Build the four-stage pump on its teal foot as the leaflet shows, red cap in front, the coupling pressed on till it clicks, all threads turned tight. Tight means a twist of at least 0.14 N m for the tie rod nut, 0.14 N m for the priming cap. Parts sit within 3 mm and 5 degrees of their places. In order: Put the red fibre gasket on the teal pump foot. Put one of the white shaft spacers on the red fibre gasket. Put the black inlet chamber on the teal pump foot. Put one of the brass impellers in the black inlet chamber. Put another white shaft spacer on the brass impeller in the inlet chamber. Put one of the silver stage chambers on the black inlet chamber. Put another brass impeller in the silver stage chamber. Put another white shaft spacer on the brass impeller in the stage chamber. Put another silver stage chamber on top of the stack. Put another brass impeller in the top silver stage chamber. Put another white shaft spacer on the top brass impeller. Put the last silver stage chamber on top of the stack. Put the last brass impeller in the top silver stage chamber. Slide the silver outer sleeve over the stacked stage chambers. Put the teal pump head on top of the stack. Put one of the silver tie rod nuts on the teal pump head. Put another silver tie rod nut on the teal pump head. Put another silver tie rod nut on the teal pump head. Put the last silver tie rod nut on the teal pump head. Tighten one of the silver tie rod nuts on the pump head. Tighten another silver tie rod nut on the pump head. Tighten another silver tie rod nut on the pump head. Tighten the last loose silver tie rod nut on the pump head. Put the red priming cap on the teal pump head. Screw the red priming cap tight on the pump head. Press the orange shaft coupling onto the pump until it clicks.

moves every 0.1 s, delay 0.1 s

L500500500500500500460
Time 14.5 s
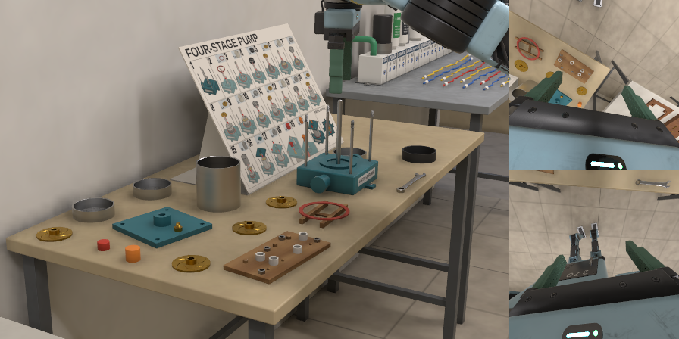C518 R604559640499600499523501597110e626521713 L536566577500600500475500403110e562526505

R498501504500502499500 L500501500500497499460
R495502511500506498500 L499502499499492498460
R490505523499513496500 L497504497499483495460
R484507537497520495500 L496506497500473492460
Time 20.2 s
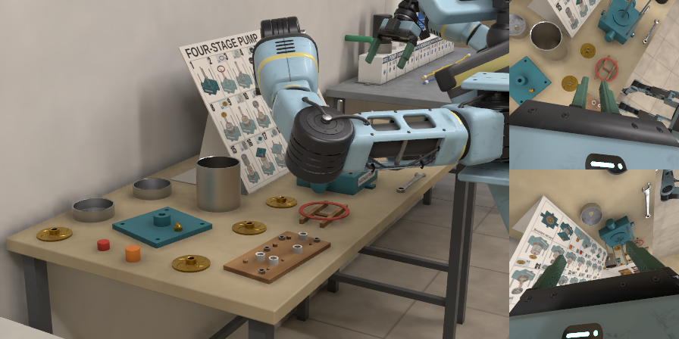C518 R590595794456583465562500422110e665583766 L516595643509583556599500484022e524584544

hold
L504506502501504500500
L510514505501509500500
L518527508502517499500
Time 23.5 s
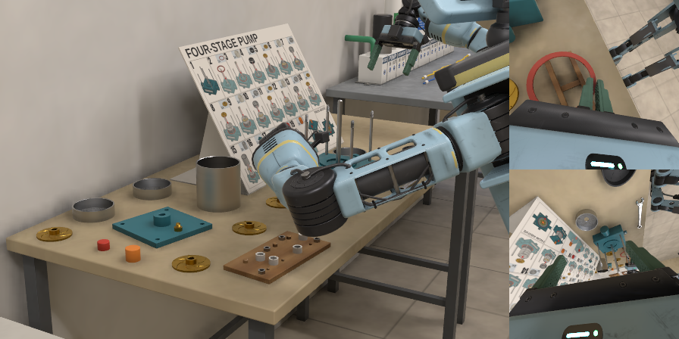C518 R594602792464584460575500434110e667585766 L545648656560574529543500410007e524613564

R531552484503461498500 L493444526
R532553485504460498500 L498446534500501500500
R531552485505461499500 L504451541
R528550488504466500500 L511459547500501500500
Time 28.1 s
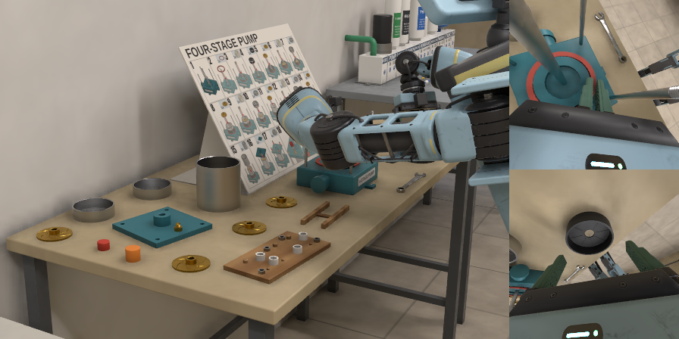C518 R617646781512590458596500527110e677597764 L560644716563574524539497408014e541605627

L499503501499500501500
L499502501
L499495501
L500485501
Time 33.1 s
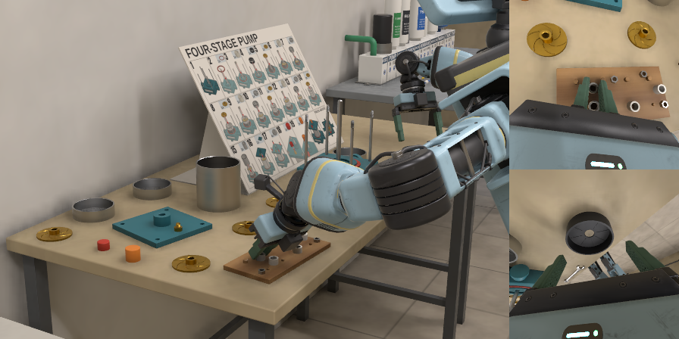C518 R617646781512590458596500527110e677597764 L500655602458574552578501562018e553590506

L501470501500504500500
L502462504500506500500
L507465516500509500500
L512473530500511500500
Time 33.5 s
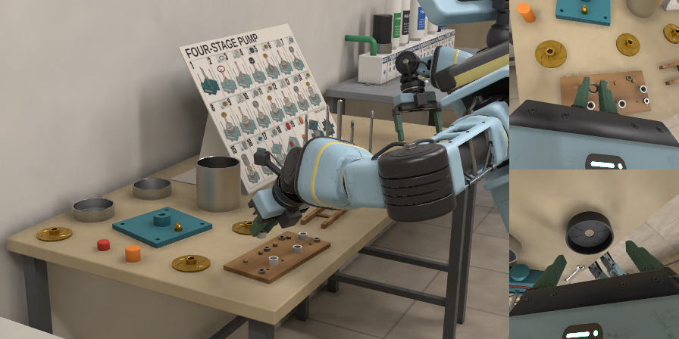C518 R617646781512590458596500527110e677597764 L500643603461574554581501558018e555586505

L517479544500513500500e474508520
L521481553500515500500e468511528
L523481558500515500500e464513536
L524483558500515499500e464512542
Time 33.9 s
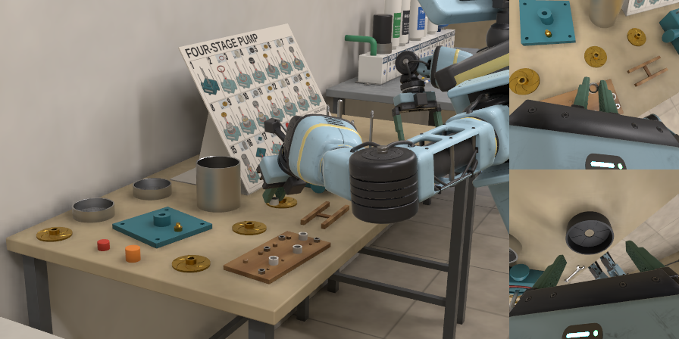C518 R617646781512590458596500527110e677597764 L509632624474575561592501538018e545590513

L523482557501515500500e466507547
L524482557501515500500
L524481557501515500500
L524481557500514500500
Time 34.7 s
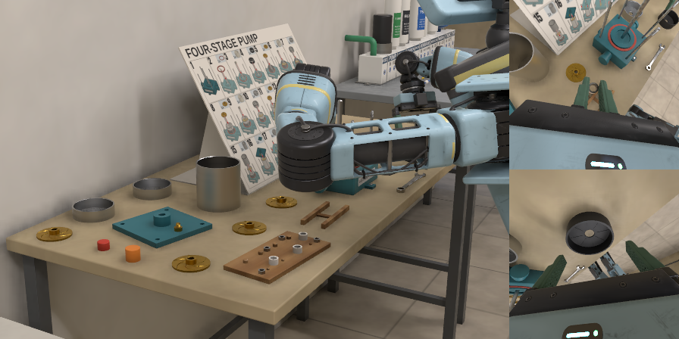C518 R617646781512590458596500527110e677597764 L529617671502575566600500496018e520593559

L524481556501515500500
L523481556501514500500
L524482555500514500500
L523482554500514500500
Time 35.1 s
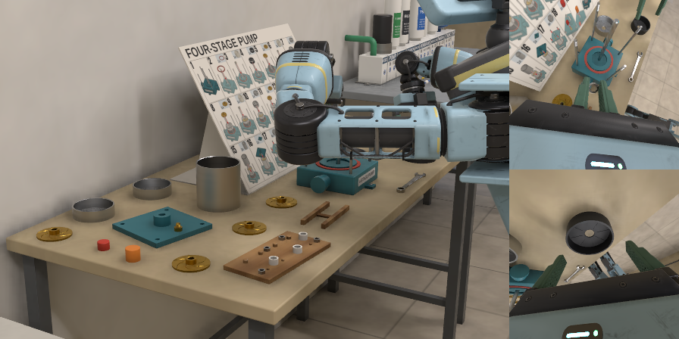C518 R617646781512590458596500527110e677597764 L540607699520575564596500471018e520590587

L522483551501513500500
L519485545501512501500
L513489532501509501500
L508493520501505500500
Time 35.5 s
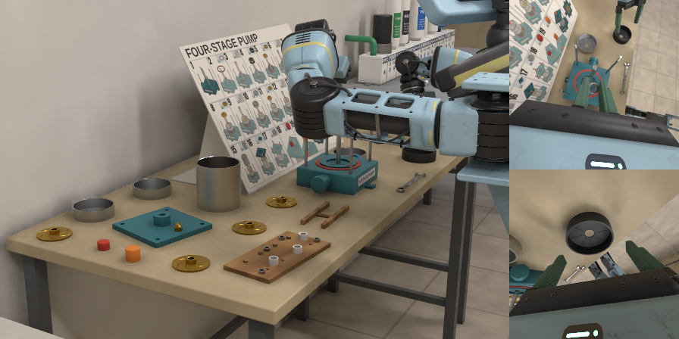C518 R617646781512590458596500527110e677597764 L550600720532575558588500452018e528585613

L503497509
L500499502500500500500
hold
hold
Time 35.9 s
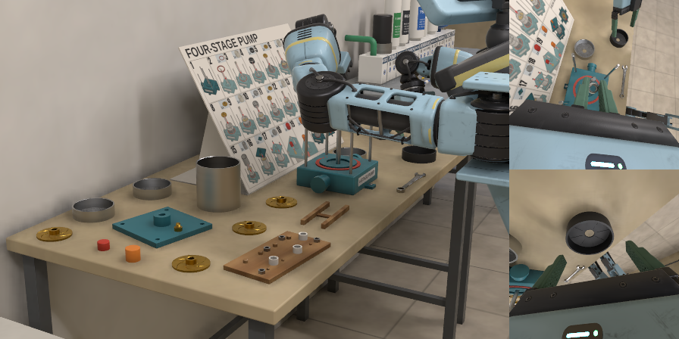C518 R617646781512590458596500527110e677597764 L551599724534574558586500450018e532583619

hold
R499505497 L503502506
R498511494 L507506512
R498518495 L508510513
R499522498e500503499 L505513509
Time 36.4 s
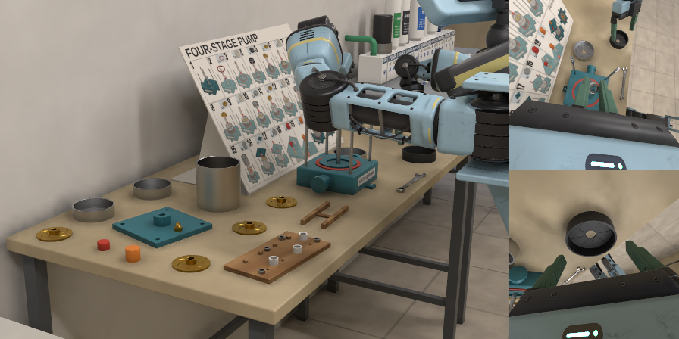C518 R616650779512590458596500527110e677598764 L553601727534574558586500450018e534583621

R500519499e498502500 L502518504
R500512499 L500524501
R500507499 L500538500
L500551500
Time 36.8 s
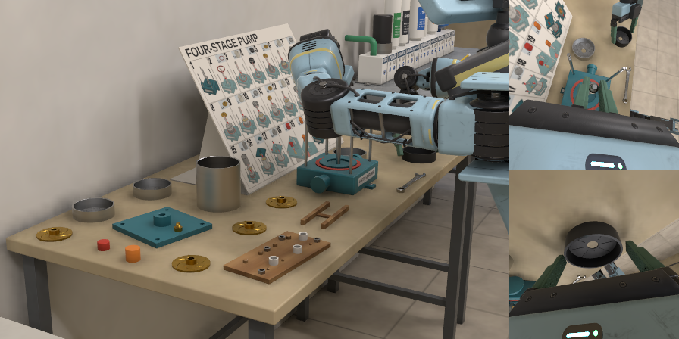C518 R616657778512590458596500527110e676599764 L554610729533574558586500450018e535587623

L500559500
L500560499
L500551499
L500539500
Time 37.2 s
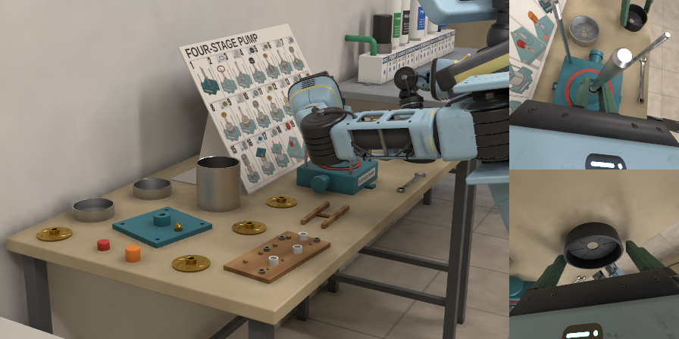C518 R616657778512590458596500527110e676599764 L554636729533574558587500450018e535601620

L500524500
R500500500500500500460 L500514499
R500500500500500500460 L500506499
R500500500500500500460
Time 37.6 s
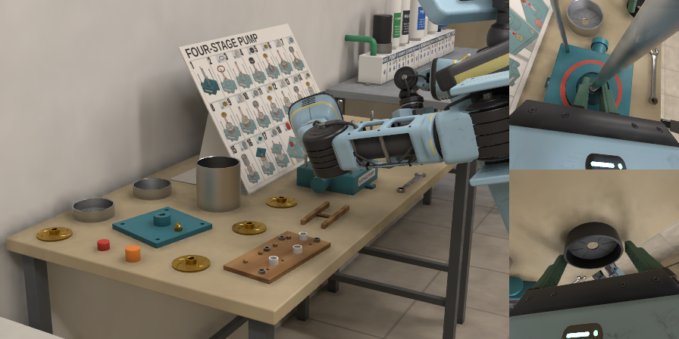C518 R616657778512590458596500527107e676599764 L554645729533574558587500450018e537607620

R499501500500500500460
R499501500500500500490
R500501500500500500490
R500501500500500500490
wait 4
L500503500499501500510
hold
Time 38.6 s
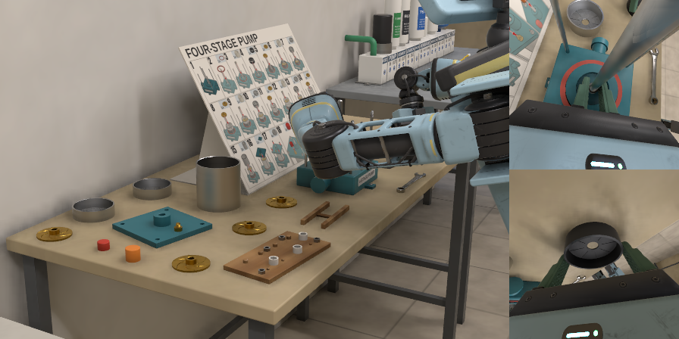C518 R616657778512590458596500527095e676599764 L554645729533574559587501450018e537607620

hold
hold
R500497500 L499497498
R500490500 L496491494
R500476500500502500500 L491481486
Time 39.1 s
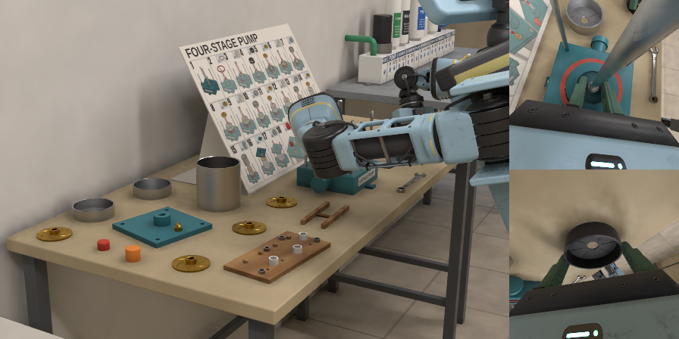C518 R616656778512590458596500527095e676599764 L554645728534575558586500449028e536607620

R499461500500505500500 L486469476
R496450499500508500500 L482459469
R493445495499510500500 L480455466
R484448487500511500500 L478457464500498499505
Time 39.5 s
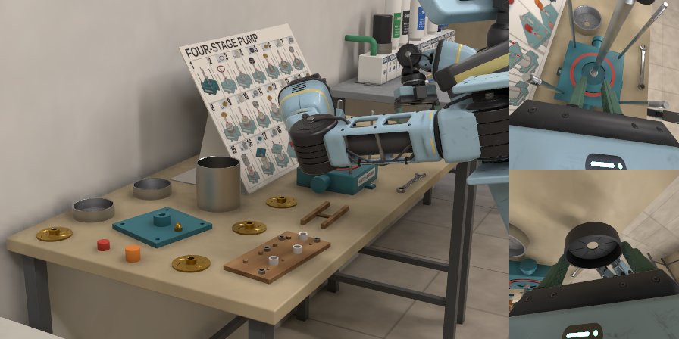C518 R615641778509590457598500520095e678595764 L548632719533574558586501449028e529602611

R472457478500512500500 L475464462500495499500
R462465470500512500500 L471479458500490500500e484488456
R457470467500512500500 L466496455499482500500e486493446
R456473466500511500500e471494502 L463508452499476499500
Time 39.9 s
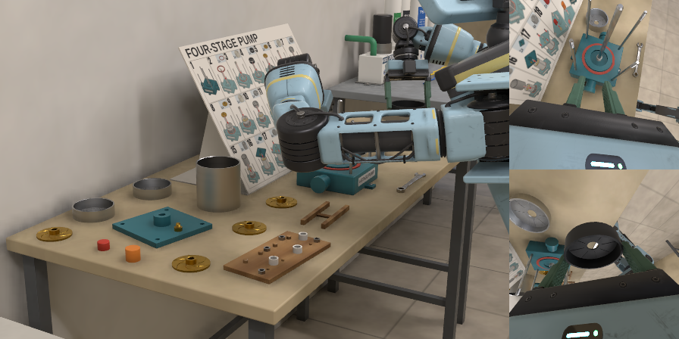C518 R602620767500590457600500500095e673592765 L535617700526574562592501461033e522595593

R457474466499511500500e469492501 L462512450500475500500
R457473466500512500500 L461513449500475500500
R457474466500512500500 L461513449500474500500
R456474466500511501500 L461513448500474500500
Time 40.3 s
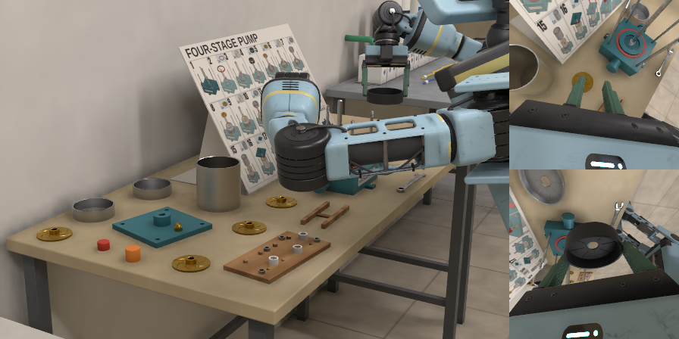C518 R582608752493590457598500482095e659589765 L518622677501574567600500499033e520596567

R456474466500511501500 L461513448500474500500
R458473467500512500500 L461513448500474500500
R459474468500511500500 L461513447499474500500e514498459
R463484471500511501500 L462513446499474500500e514494465
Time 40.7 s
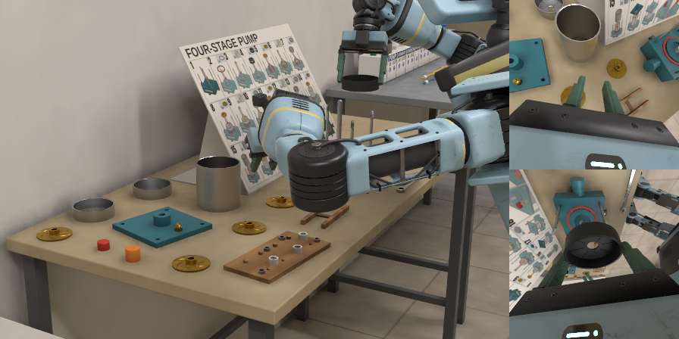C518 R566597739486590459594500467095e642584762 L503627657478574563594500533033e524597546

R468499476500512501500 L462512446500474500500
R479511484500510500500 L462513446500474500500
R490516493500506500500 L462512446499473500500
R497513499500503500500 L463513446499473500500
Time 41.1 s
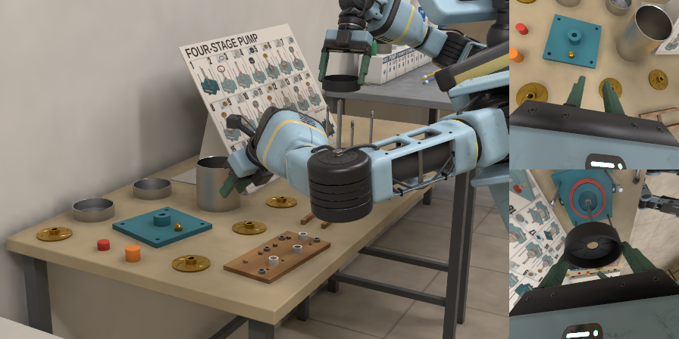C518 R552596727479590462587500451095e631582758 L484634629453574547570499571033e531596531

R500506501 L463513445499474501500
L466513449500477501500e509497487
L472515457500480500500
L481516471499486500500
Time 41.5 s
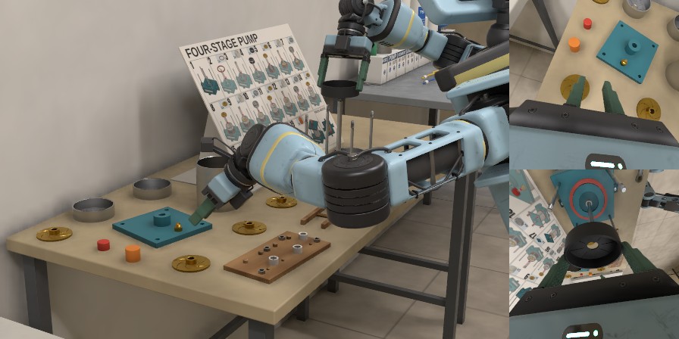C518 R551599727478590462586500450095e631584758 L469640606438574526539499592033e536595523

L492517486499493500500
L498513496
L500507499
hold
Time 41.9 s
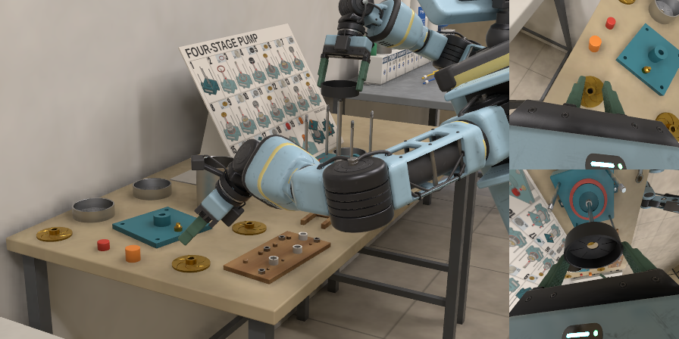C518 R551599727478590462587500450095e631584758 L465646600436575520530500596033e537597522

hold
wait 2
R500504496
R500510493500501501500
R500523495
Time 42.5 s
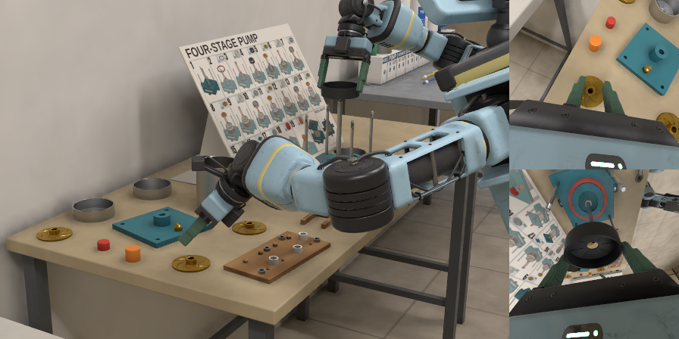C518 R551599727478590462587500450095e632584758 L465646601436575520530500595033e537597522

R500536499
R499549500e510520503
R499556500
R500556500
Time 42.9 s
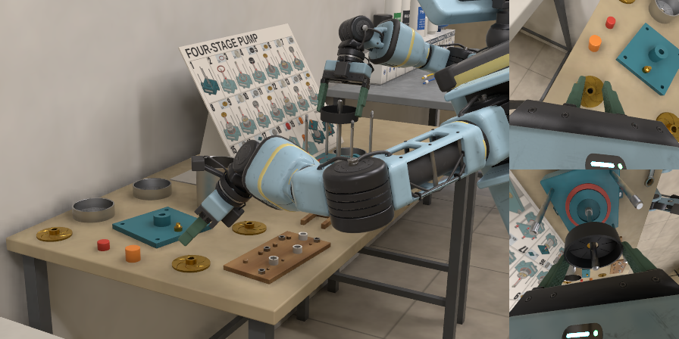C518 R551615725477590462586500449095e635592760 L465646601436575520530500595033e537597522

R501550500
R501536500
R500521500
R500510500
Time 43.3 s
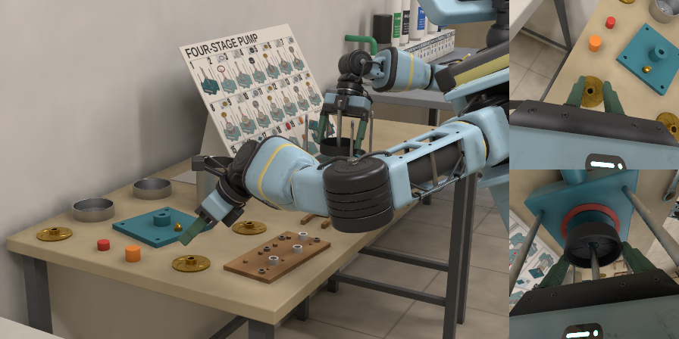C518 R551637725477590462586500449095e638601760 L465646601436575520530500595033e537597522

hold
hold
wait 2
R500502500499499499500 L500505500
R500505501 L500511500500499500500
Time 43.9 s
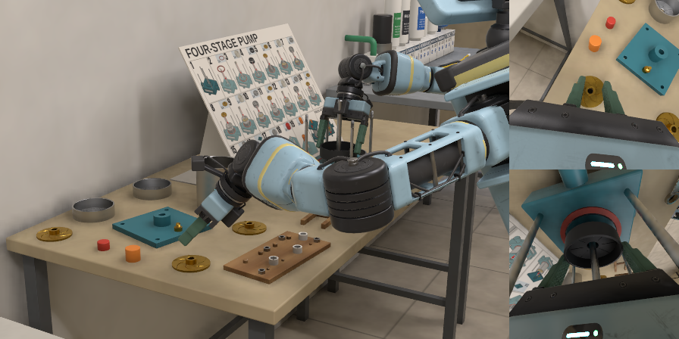C518 R551639725477590462586501449095e639602759 L465646601436575520530500595033e537597522

R500507501 L500520500
R500507500 L500524500
R500506500 L500520499
R500505500 L500512499
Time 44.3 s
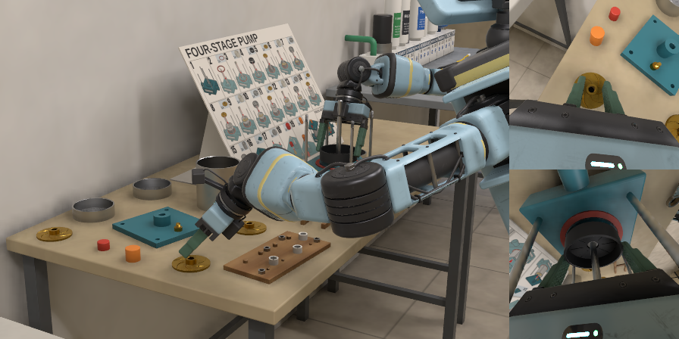C518 R551641726478590462586499450095e639603759 L465654601436575519529500596033e537600523

L500506500
hold
hold
L500500500500500500467
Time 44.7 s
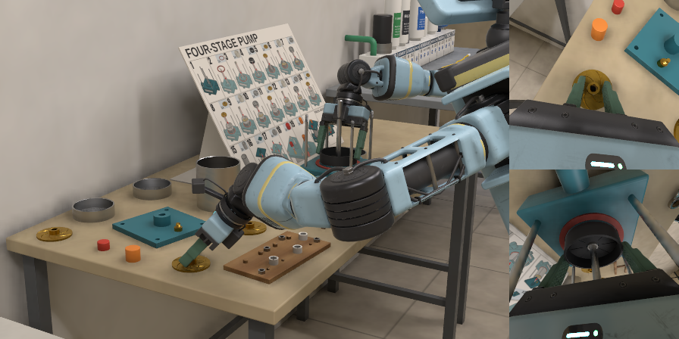C518 R551642726478590461587499450095e639604759 L465657600436574519529500596033e537601524

hold
hold
hold
hold
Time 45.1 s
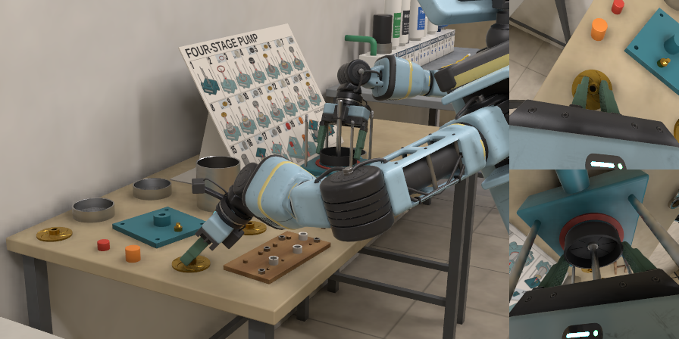C518 R551642726478590461587499450095e639604759 L465657600436574519529500596021e537601524

hold
R500500500500500500510
R500500500500500500507
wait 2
R500496500 L500496500
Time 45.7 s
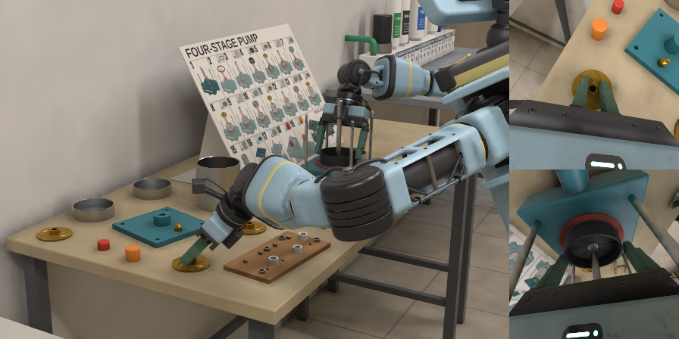C518 R551642726478590461587499450102e639604759 L465657600436574519529500596021e537601524

R500489500 L501489501
R500475500 L505481508501503501500
R500459500 L512476519501508500500e498491500
R499448500 L520475531500514500500e495491505
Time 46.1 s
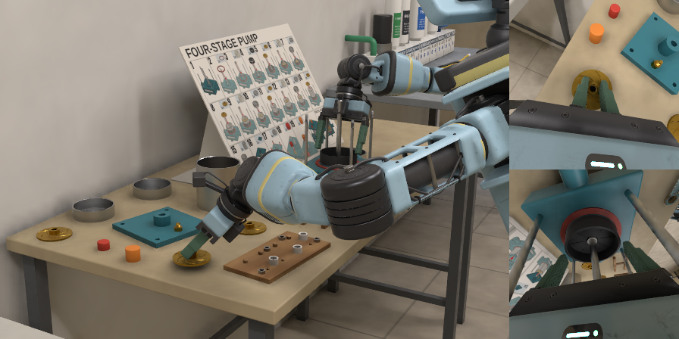C518 R551637726478590461586499450102e638602759 L466653602436574521531500595021e537600523

R500444500 L527476543500518500500
R500450505500500500508 L532478550500521500500
R500463513 L534478551500522500500
R501481526 L534477551500522500500
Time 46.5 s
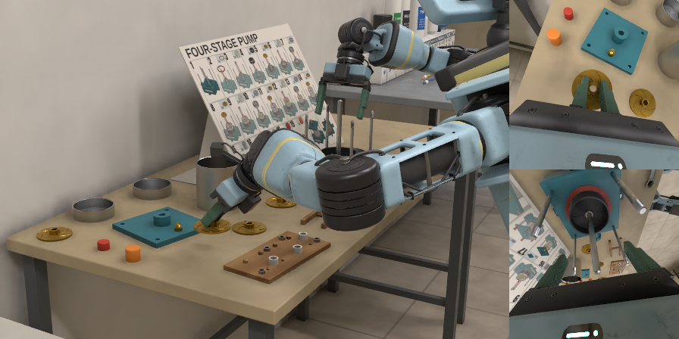C518 R551614726478590462586500450110e635592759 L477642619444574536554500584021e534598527

R502499541 L534477551500522500500e486496523
R503510552 L534477551500522500500e485494526
R504514558 L534477551501522500500e485495531
R504514561 L534478550501522499500e486496533
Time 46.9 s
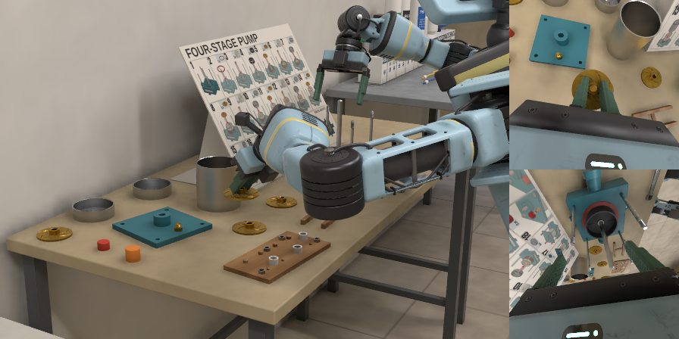C518 R552611743478590461587499450110e636589760 L492632642459574553579501561021e528596537

R503513561 L534478549500522499500e487496535
R506516554 L534477549500522500500e488495539
R511521543 L535477549500521500500e489493542
R518528526 L535477548501521500500e491492544
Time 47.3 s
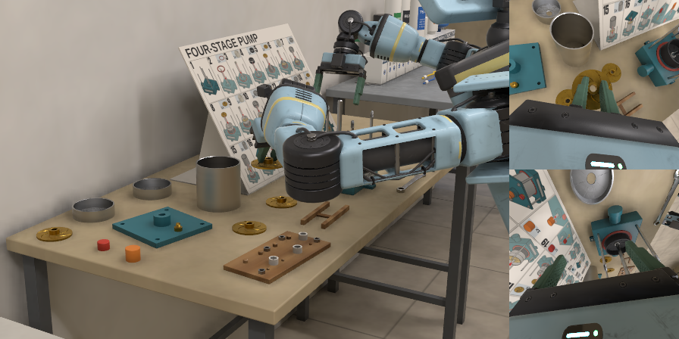C518 R554617769478589461587499450110e634588759 L507623664479575563595500531021e522595553

R525536506 L535478548501522500500e494492546
R523541495 L535477548500522500500
R513545495 L535476547500522500500
R505542498 L535477547501521500500
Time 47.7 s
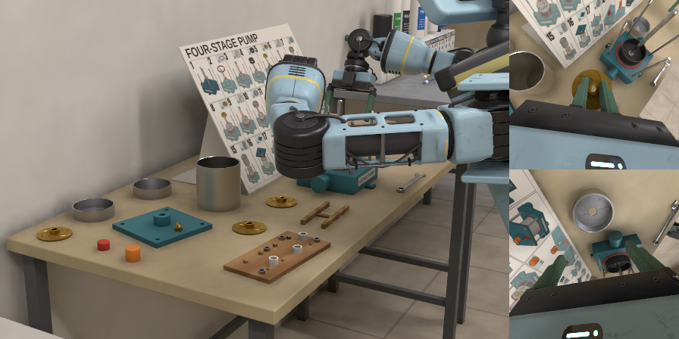C518 R563632774478590462586500450110e643595762 L523613686501575567600500498021e519591574

R501529499 L534478547501521500500
R500515500 L533479544500521500500
R500506500 L531480540500519500500
L525483532501515500500
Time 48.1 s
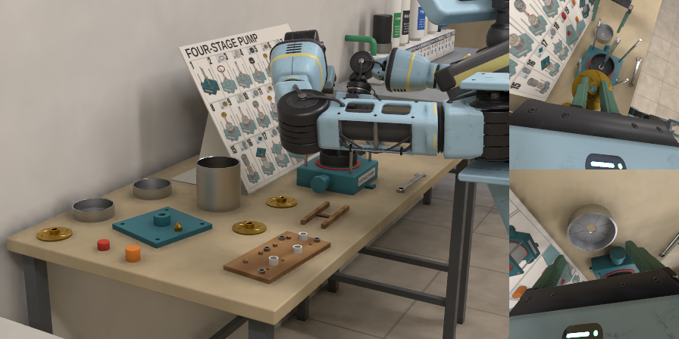C518 R564646774478590462586500450110e646601762 L538603706523575562594500465021e523587599

L516489521501510500500
L508494511501505500500
hold
L500499500
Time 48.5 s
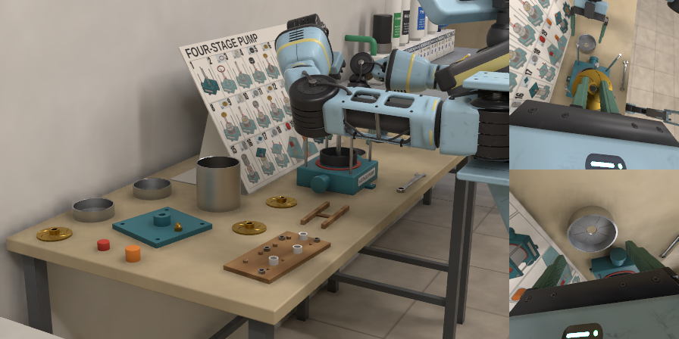C518 R564646774478590462586500450110e646601762 L546598717534574558587500450021e528584612

hold
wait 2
L504501506
L509503514
L515505523499500501500
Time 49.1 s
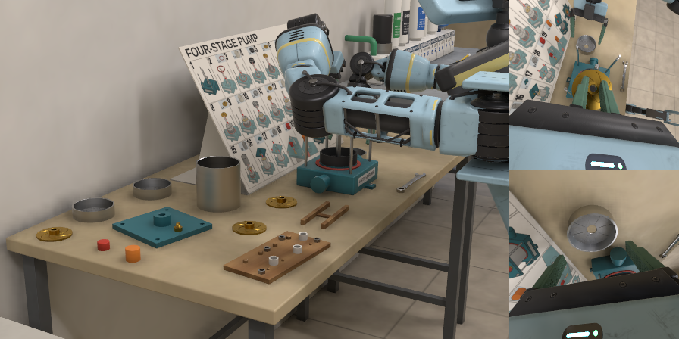C518 R564646774478590462586500450110e646601762 L547598718534574558587500450021e529584613

L518507528
L515509522
L508511512
L502515503
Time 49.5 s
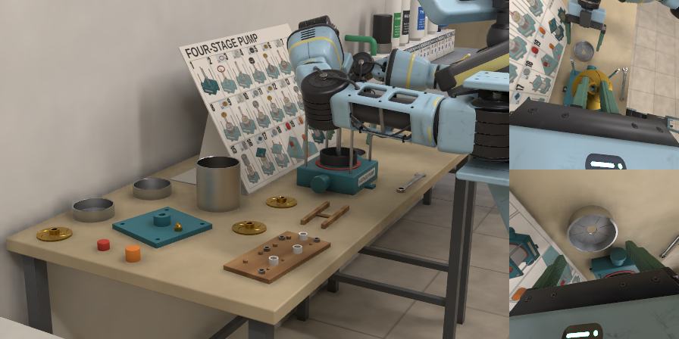C518 R564646774478590462586500450110e646601762 L553601727533575557587500450021e535583623

L500521500
L500534500
L500547500
L500555499
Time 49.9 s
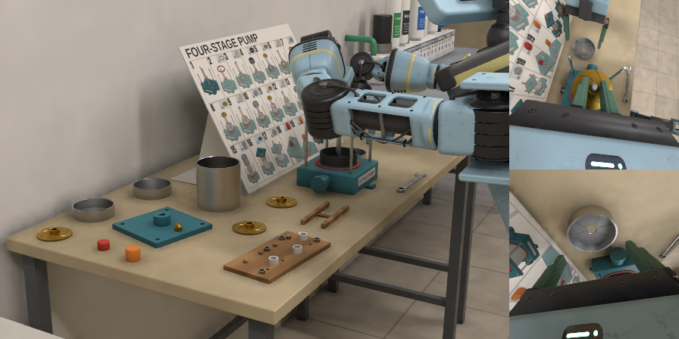C518 R564646774478590462586500450110e646601762 L554612729533575558587500450021e535589622

L500556499
L500548499
L500535499
L500521499
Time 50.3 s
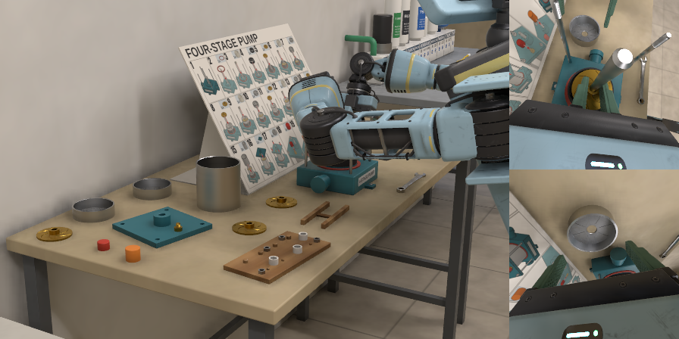C518 R564646774478590462586500450110e646601762 L554635729533575558587500450021e535602620

L500512499
L500505499
L500502499
hold
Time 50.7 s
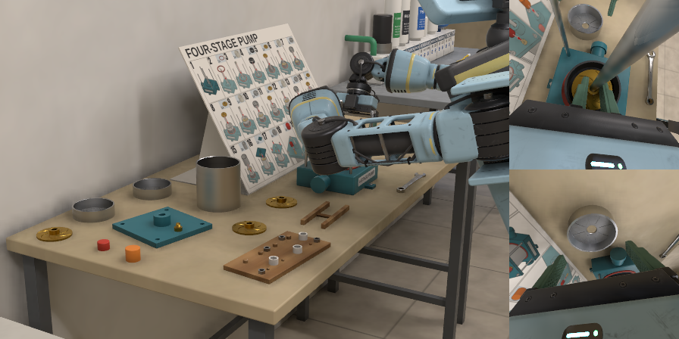C518 R564646774478590462586500450110e646601762 L554641729533574558587501450021e536605620

hold
L500502499499501500510
L500502499499501500509
hold
hold
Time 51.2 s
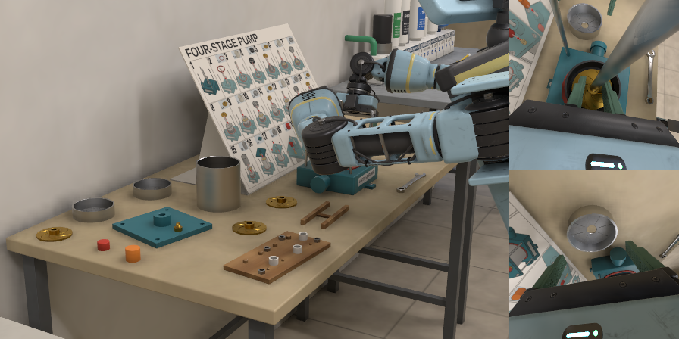C518 R564646774478590462586500450110e646601762 L554641729533574558586500450031e536605620

L499499497
L496493493
L491480486
L485467476
